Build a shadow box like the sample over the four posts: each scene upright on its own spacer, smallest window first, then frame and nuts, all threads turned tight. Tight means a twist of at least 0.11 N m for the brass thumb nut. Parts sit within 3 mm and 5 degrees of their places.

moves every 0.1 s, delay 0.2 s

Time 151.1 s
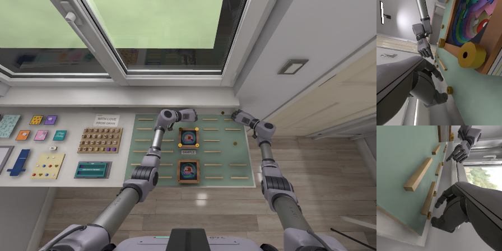C568 R584694348501562578402486513014t515525624i522566625m505543574r489540566l473537559e588640238 L508691344526577559404515524018t515477624i522431626m505457575r489460566l473462559e455642249 E500569

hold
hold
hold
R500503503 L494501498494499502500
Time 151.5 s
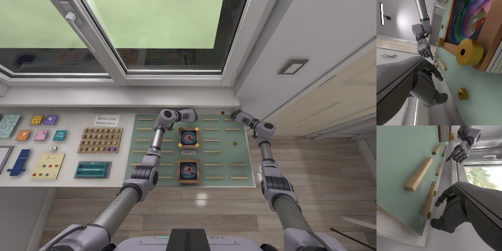C568 R584694348501562578402486513018t515523624i522569625m505543574r489540566l473538560e588640238 L508691344527576559404515524019t515477624i523430626m505457575r489460566l473462560e455641250 E500569

R501505506500501499500 L488501496488499504500
R500506510 L484501496485499506500
R500508510500501500500 L483502495484499507500
R500508509 L484506495486499506500
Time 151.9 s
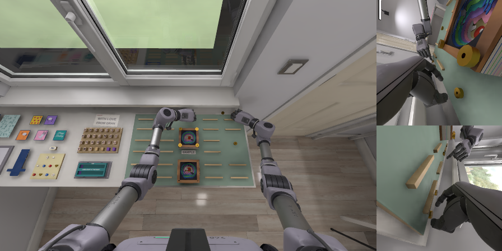C568 R584695349502562578402487513018t515523624i522569625m505543574r489540566l473538560e588640240 L505691343523583551403513522019t515477624i523430626m505457575r489460566l473462560e454641251 E500569

R500507506499501500500 L488510496489499504500
R500505504 L493511497
R500504503500501500500 L498510499498500501500
R500503502 L500507500
